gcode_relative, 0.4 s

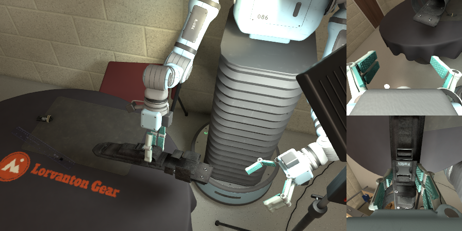R 520 -286 176, 37 0 -93, -92 10 -37, 52. L 554 23 149, 51 -73 -45, -86 -42 -28, 120. Camera 962 -103 913, -61 -16 -77, -25 97 -1

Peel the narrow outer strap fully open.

T1 G91 G1 X-31.9 Y-68.2 Z51.8 A3.8 B-2.9 C-6.6 S42.5
T2 G91 G1 X0.0 Y-0.1 Z0.0
